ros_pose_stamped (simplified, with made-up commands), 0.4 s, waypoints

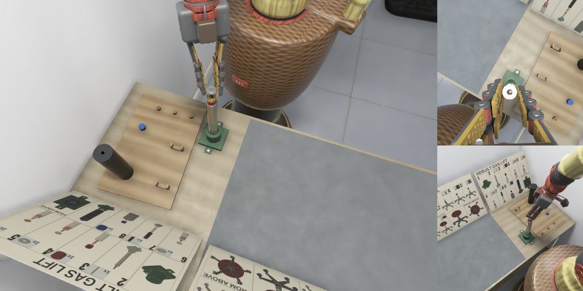R 375 23 279, 18 20 -96, 75 -66 0, 22. Camera 653 258 752, -32 -25 -92, -59 81 -1
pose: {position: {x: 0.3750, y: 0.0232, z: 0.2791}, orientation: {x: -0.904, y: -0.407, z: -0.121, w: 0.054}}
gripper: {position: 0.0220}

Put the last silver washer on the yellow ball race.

pose: {position: {x: 0.3749, y: 0.0217, z: 0.2776}, orientation: {x: -0.904, y: -0.407, z: -0.121, w: 0.053}}
gripper: {position: 0.0003}
